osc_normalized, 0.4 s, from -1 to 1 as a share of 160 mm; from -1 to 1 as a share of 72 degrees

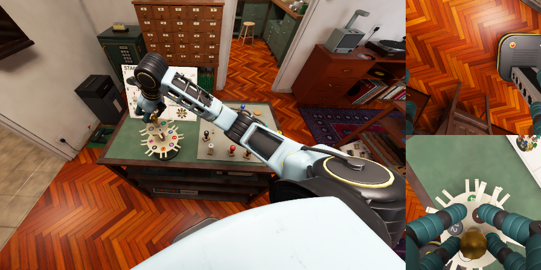R 559 -17 248, 37 21 -91, 48 -88 0, 8, tips 19 -13 129, 19 11 128, -19 19 131, -19 -20 131. L 292 450 398, 0 0 -100, 0 -100 0, 112, tips 19 66 131, 19 -66 131, -19 -66 131, -19 66 131. Base. Head -26 52. Camera 120 -31 623, 55 -27 -79, -44 -90 0

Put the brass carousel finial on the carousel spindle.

[-0.003, -0.003, -0.026, 0.000, 0.000, 0.000, 0.86, 0.000, 0.000, 0.000, 0.000, 0.000, 0.000, 0.000, 0.000, 0.000, 0.000, 0.000, 0.000, 0.000, 0.000, 0.000, 0.000, 0.000, 0.000, -1.00, 0.000, 0.000, 0.000, 0.000, 0.000, 0.000, 0.000, 0.000, 0.000, 0.000, 0.000, 0.000, 0.000, 0.000, 0.000, 0.000, 0.000]
